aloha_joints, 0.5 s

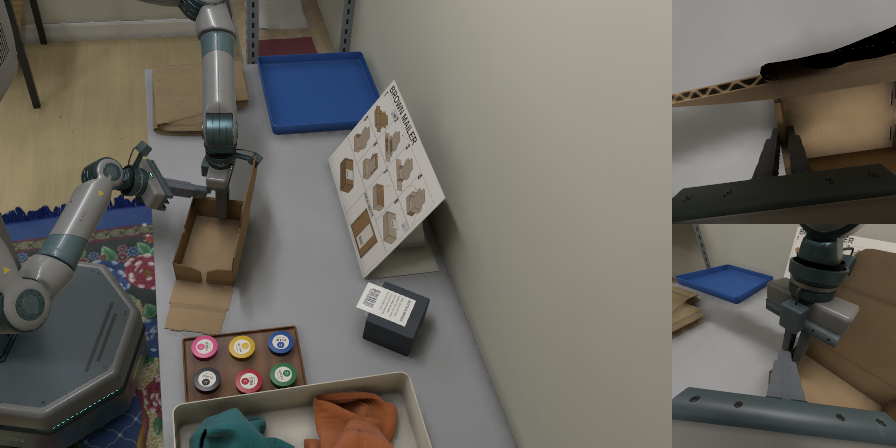R joints 28 24 -77 118 -11 -62 55, 511 69 874, 69 48 -54, 58 -82 0, 0. L joints 75 21 -112 93 73 -64 78, 561 78 810, 0 0 -100, 1 -100 0, 14. Torso joints 820. Base. Camera 838 -1083 2092, 0 67 -74, 99 9 9
[1.315, 0.367, -1.951, 1.615, 1.283, -1.119, 1.367, 0.11, 0.488, 0.423, -1.343, 2.066, -0.198, -1.074, 0.957, 0.00, 0.820, 0.000, 0.000, 0.000]

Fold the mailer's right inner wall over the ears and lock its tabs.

[1.310, 0.366, -1.953, 1.615, 1.277, -1.117, 1.372, 0.11, 0.487, 0.423, -1.344, 2.063, -0.199, -1.071, 0.958, 0.00, 0.820, 0.000, 0.000, 0.000]
